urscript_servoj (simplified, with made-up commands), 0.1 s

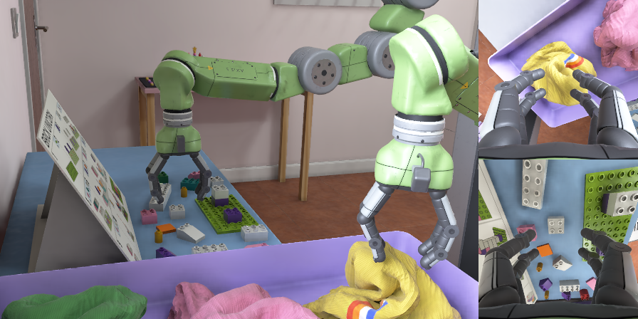R joints 11 21 46 29 140 120 -34, 610 -296 61, -1 1 -100, -95 31 1, 70, tips 18 -43 147, 18 43 147, -18 43 147, -18 -42 146. L joints 6 -4 77 39 122 145 -109, 540 245 149, 0 0 -100, 71 -71 0, 42, tips 18 29 147, 18 -29 147, -18 -29 147, -18 29 147. Torso joints 638. Base. Camera 1063 673 460, -50 -81 -29, -85 52 3
right: servoj([0.1919, 0.3739, 0.7992, 0.5124, 2.4452, 2.0878, -0.5856])
right: rq_move(113)
right: set_thumb([0.018, -0.043, 0.147])
right: set_index([0.018, 0.043, 0.147])
right: set_middle([-0.018, 0.043, 0.147])
right: set_ring([-0.018, -0.042, 0.146])
left: servoj([0.1026, -0.0643, 1.3435, 0.6741, 2.1295, 2.5337, -1.9000])
left: rq_move(170)
left: set_thumb([0.018, 0.029, 0.147])
left: set_index([0.018, -0.029, 0.147])
left: set_middle([-0.018, -0.029, 0.147])
left: set_ring([-0.018, 0.029, 0.147])
set_torso([0.638])
set_base([0.000, 0.000, 0.0000])

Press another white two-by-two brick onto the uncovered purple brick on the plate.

right: servoj([0.1845, 0.4002, 0.7462, 0.5109, 2.4626, 2.0357, -0.5472])
left: servoj([0.1030, -0.0653, 1.3448, 0.6735, 2.1290, 2.5350, -1.9010])
left: set_thumb([0.018, 0.030, 0.147])
set_base([0.000, 0.000, 0.0006])
